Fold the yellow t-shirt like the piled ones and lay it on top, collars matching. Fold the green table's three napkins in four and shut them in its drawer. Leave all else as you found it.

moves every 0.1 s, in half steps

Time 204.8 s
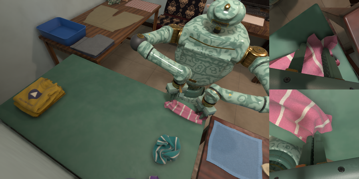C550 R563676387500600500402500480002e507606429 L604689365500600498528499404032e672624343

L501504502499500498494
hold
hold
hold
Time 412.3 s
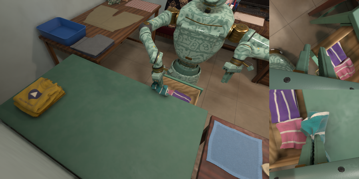C550 R549676411530594483452500412004e520618491 L650665414483594471406476476018e731621429

R490526482
R488526479
R487524477
R488522479
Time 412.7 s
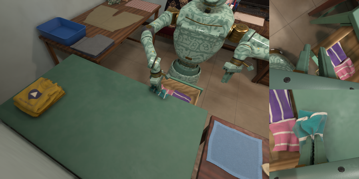C550 R546681406530594483452500412004e525622487 L650665414483594471406476476018e731621429

R488516479
R489512481
R491510484
R495506491
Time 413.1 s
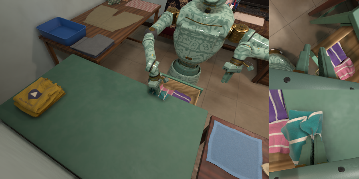C550 R544684402530594483452500412004e530624483 L650665414483594471406476476018e731621429

hold
hold
R500498500
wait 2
R498498496
R495500491
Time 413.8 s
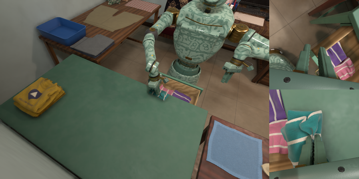C550 R544684402530594483452499412004e531624483 L650664414483594471406476476018e731621429

R493502488
R493502488
R493500488
R494500489501500502500
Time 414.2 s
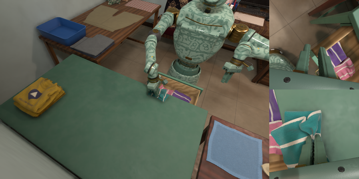C550 R542685399530594483452500412004e537625479 L650665414483594471406476476018e731621429

hold
R500498500500500500500
hold
hold
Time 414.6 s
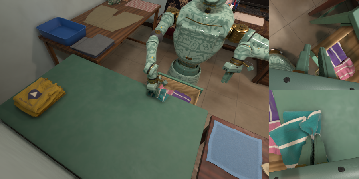C550 R542685398530594483452500412004e539625478 L650664414483594471406476476018e731621429

R500500500
R500500500500500500512
R501498502
R501496502500500500507
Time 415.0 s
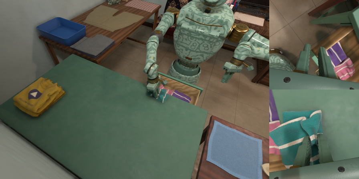C550 R542685398530594484452500412016e539625478 L650665414483594471406476476018e731621429

R496486502
R491472505 L498498501
R486458508 L487498501497496504500
R482450512 L471500498496492505504
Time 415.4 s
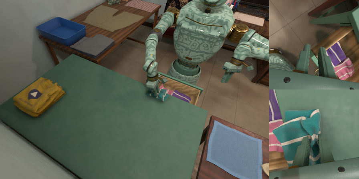C550 R540680399530594483452500412018e537622479 L649664414483594470407475475018e730622429

R475450521501506502500 L460500497495490507500
R465454533501512502500 L454500496496488509503
R462458539501514502500 L450500496496488509500
R463460541501514502500 L445500496494486510504
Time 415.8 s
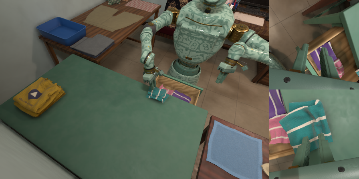C550 R534670405528594482446500416018e525616487 L640665413480592466411469468025e722623423

R466466542504514503500 L441500496492486511500
R467472543504516503500 L439502497493484513503
R469480542503520501500 L436502499493484513500
R469486542502522499497 L433502498493482513505
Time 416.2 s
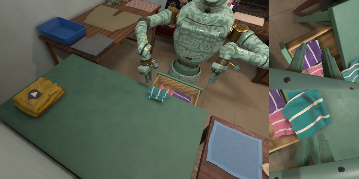C550 R527664414524595480436500423018e516612496 L627666412477588459418460460032e709625416

R471490543502524499500 L431502499493482513500
R472490545502526499500 L430504502493482516504
R472488545502526499500 L429504503493482516500
R474490544503526501500 L428506506493482516503
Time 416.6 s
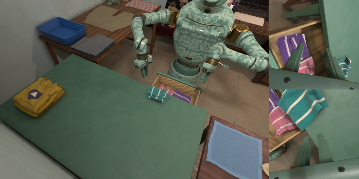C550 R521662423520595477423501436015e508610507 L612667412475584452428450451041e693627412

R475492546504526500500 L427506508490484515500
R474492548504526498500 L426510511491486516503
R477492549502526499500 L427512513491488516500
R479492548502526499497 L427516513489488517504
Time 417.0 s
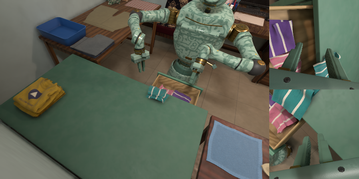C550 R515661433516596475412503453015e503610518 L596669414472578444440440447047e676630412

R480492550503526501500 L430520513489486517500
R478494551503526501500 L430522513491486516503
R481494552502526499500 L431524515490488515500
R481494552504526498500 L431524515490488515503
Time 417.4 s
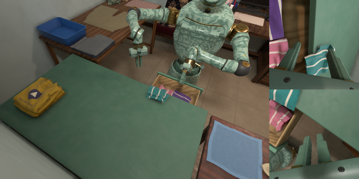C550 R511660443511596474404503471012e499609529 L581674416469570435453430447054e660635415

R482496551504526498500 L435524515491488516500
R485498552503526501503 L437524514491490516500
R486498553503526501500 L439522513490490515500
R488496552502524499500 L442520511491492512500
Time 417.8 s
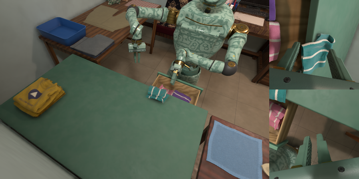C550 R507660454506596474401504489012e497610540 L567679419468561428466421448057e647641422

R491498534502516499500 L446520509492494511500
R498498513502506499503 L450520509492494511503
R501500502502502499496 L454520507492494511500e459508529
R501500502500500500500 L458518507494496510500e464504529
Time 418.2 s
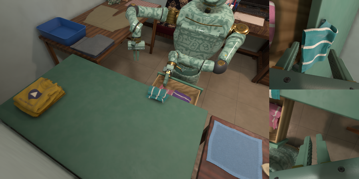C550 R506660458505597475400505497010e497610544 L556683421467554423475416451060e637644429

R501498502 L463516507495496507500e470506528
L469514506495498507500
L481510503
L494502501498500501500
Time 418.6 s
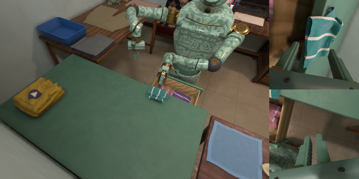C550 R506660459505597474400505497010e497610544 L549686422466550420481413454060e631646434

hold
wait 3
L502498499
hold
L502500499
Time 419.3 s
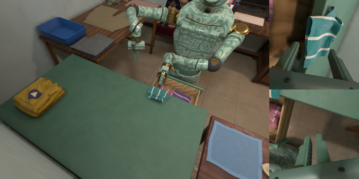C550 R506660459505597474400505497010e497610544 L549686422467550420481413454060e631646434

hold
hold
hold
L500500500495500503503
L500502500489500506507
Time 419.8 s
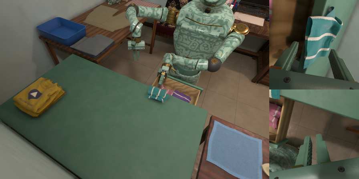C550 R506660459505597474400505497010e497610544 L549686422466547419482412456067e631646435

L500504500485500506500
L500504500483500507503
L500506500483500507500
L498504496487500505500
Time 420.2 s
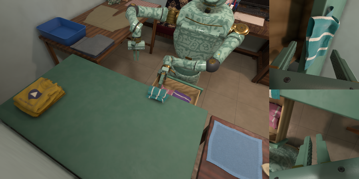C550 R506660459505597474400505497010e497610544 L549688421464536414486407467070e631648437

L495504487493500504500
L492506477
L490506474
L491502475
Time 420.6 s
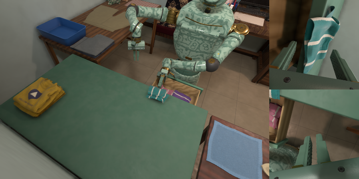C550 R506660458505597474400504497010e497610544 L547689417464534413487406468070e630648437

L495494487e495486496
L500490496500500500490
L503488505
L504490507500500500488
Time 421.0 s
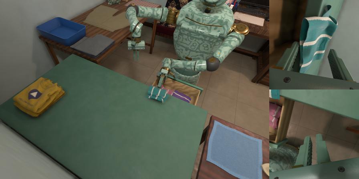C550 R506660459505597474400505497010e497610544 L547687416464534413487406468051e630646436

L503490510
L503490510500500500490
L505488509
L503488505500500500492
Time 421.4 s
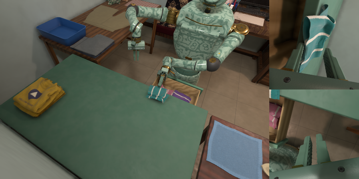C550 R506660459505597474400505497010e497610544 L547685418463534413487406468033e630646436

L499490498
L499492494
L500496496
hold
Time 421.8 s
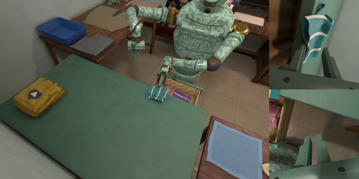C550 R506660459505597474400505497010e497610544 L547684417464534413487406468032e630645435

hold
hold
L498494496500500500497
L495490491500500500492
L495492487
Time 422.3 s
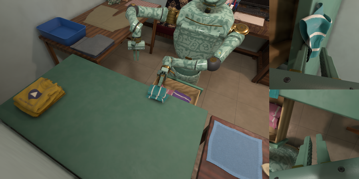C550 R506660459505597474400505497010e497610544 L546683415464534413487406468024e630645435

L496498489500500500488
L499504494
L501506502500500500488
L503508505
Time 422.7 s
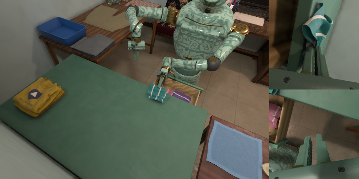C550 R506660459505597474400505497010e497610544 L546684414464534413487406468003e630645435

L503508505
L502506504
hold
hold
hold
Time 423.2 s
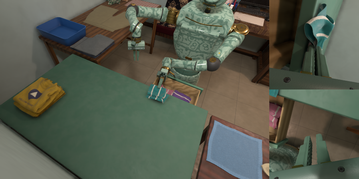C550 R506660459505597474400505497010e497610544 L546685415464534413487406468003e630645436

L496476493510500497500
L493454488520500491500e501458481
L494444485524500489500e502448478
L495442487525500491500
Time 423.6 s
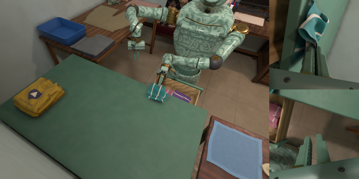C550 R506659459505597474400505497010e497610544 L545678413466546418482411458003e630639433

L496444489526500490500
L500442491526500490500
L503440494524502489500
L504440495524504489500
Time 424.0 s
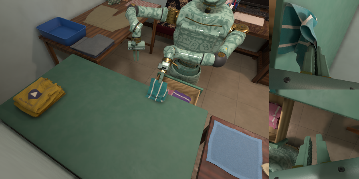C550 R506660459505597474400505497010e497610544 L545666411469562428476422443003e631630430

L505440497525504491500
L508438498525504491500
L511438496525506491500
L512438493524506489500
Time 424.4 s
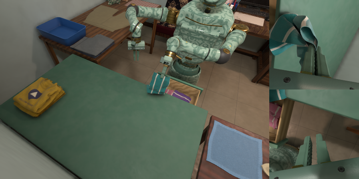C550 R506660459505597474400505497010e497610544 L546653410472576442468436431003e632623428

L512442493524506489500
L511444496521508488500
L513444499517514489500
L516442500514518488500
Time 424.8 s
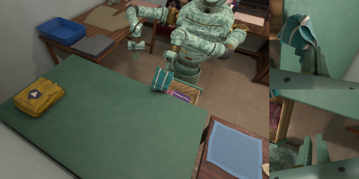C550 R506660458505597474400505497010e497610544 L548641409475586457458450424003e632614428

L520442503514518488500
L523442508514518488500
L524450510513520486500
L524458510513520486500
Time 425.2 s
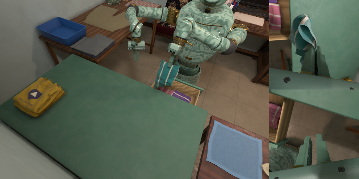C550 R506660459505597474400505497010e497610544 L553630410478592469443462427003e632607429

L524472510511520487500
L522482511509522488500
L522490511506524490500
L520494512502524492500
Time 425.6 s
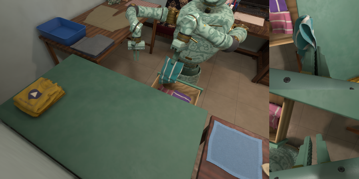C550 R506660458505597474400505497010e497610544 L557626412482596478429472435003e633603429

L520496512501524490500
L519496514501526490500
L519496514501526493500
L519498514501526493500
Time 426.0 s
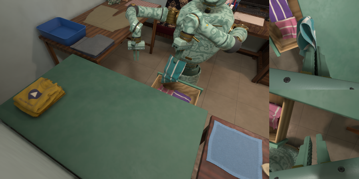C550 R506660459505597474400505497010e497610544 L561625415484597482417477450003e635603427

L521498513502526492500
L519498514501526490500
L518496515501526490500
L518496515502526492500
